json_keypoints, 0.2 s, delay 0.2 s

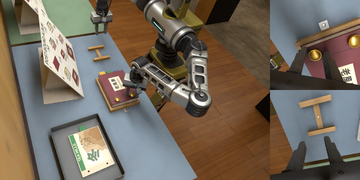R 308 -240 141, 0 0 -100, 100 -6 0, 39. L 323 186 70, 0 0 -100, 79 -62 0, 36. Base. Camera 759 708 906, -42 -49 -76, -86 49 16
{"right": {"points": [308.1, -239.4, 261.4, 278.3, -237.7, 141.5, 337.4, -241.4, 141.4]}, "left": {"points": [322.7, 186.4, 189.7, 344.7, 168.9, 69.8, 300.9, 203.1, 69.6]}, "base": [0.0, 0.0, 0.000]}

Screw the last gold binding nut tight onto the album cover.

{"right": {"points": [308.0, -239.7, 261.3, 278.2, -237.8, 141.4, 337.4, -241.5, 141.2]}, "left": {"points": [322.3, 186.0, 189.8, 349.8, 192.2, 69.9, 295.7, 179.5, 69.7]}}
